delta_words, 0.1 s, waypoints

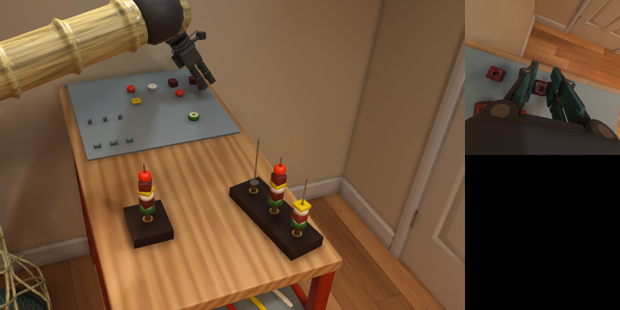R -54 735 1427, 47 86 21, 41 -1 -91, 26. Base. Camera 803, 3 59 81, 100 -5 0

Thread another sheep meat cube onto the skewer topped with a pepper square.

R right 28 up 38 near 70 tipaway 0 close 4 B500500500
